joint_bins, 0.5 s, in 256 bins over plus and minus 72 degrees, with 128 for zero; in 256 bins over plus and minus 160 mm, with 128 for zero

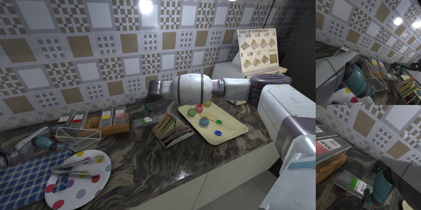R joints 99 63 -90 104 48 -65 67, 759 -373 71, -1 -3 -100, 97 -26 -1, 31, tips 24 23 136, 24 95 141, 9 54 93. L joints 47 33 -22 108 77 -57 40, 696 47 155, -18 -86 -47, -98 20 1, 51, tips 22 -22 153, 30 -94 155, 6 -94 155. Torso joints 500. Base. Head -34 35. Camera 176 -50 595, 68 -46 -57, -56 -83 0

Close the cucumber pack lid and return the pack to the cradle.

126 127 127 127 127 131 130 65 129 126 128 129 125 119 127 129 128 128 128 128 128 128 128 128 79 128 128 128 128 128 128 128 128 128 128 128 128 128 128 128
